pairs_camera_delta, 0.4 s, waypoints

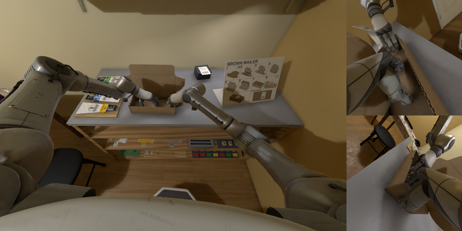R 13 -66 842, -3 27 96, -100 -5 -1, 13, tips 16 36 131, 24 63 133, 6 68 133, -12 70 131. L -170 -68 870, 2 50 86, -100 0 2, 79, tips 11 -3 134, 25 -98 135, 7 -99 135, -12 -100 132. Base. Head 5 53. Camera 1491, 0 -60 -80

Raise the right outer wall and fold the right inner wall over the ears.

R: position x=+5 y=+0 z=+6 rotation rx=-2.4 ry=-3.6 rz=-3.0 grip=-13 thumb thumb_x=-2 thumb_y=+21 thumb_z=-6 index index_x=-1 index_y=-10 index_z=-2 middle middle_x=+0 middle_y=-7 middle_z=+0 ring ring_x=+0 ring_y=-6 ring_z=+0 | L: position x=-1 y=+5 z=+5 rotation rx=+0.0 ry=-0.7 rz=+0.8 grip=-1 thumb thumb_x=+0 thumb_y=+0 thumb_z=+0 index index_x=+1 index_y=-1 index_z=+0 middle middle_x=+0 middle_y=+0 middle_z=+0 ring ring_x=+0 ring_y=+0 ring_z=+0 | base forward=+0 left=+0 turn_left=+0.0 | head pan=+0.1 tilt=+0.0
